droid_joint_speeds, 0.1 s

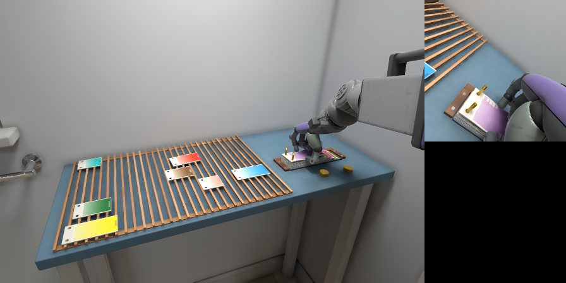R joints 25 74 149 25 -43 -37, 710 -235 22, 0 5 -100, 100 -1 0, 19, tips 17 21 105, 17 75 105, 6 35 82, -8 31 74, -17 31 67. Torso joints 692. Base. Camera 192 208 396, 84 -29 -45, -33 -94 -1

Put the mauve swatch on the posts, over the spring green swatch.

[0.00, 0.00, 0.000, 0.00, 0.00, 0.00, 0.82, 0.000, 0.000, 0.000, 0.000, 0.000, 0.000, 0.000, 0.000, 0.000, 0.000, 0.000, 0.000, 0.000, 0.000, 0.000, 0.000, 0.000, 0.000, 0.00]
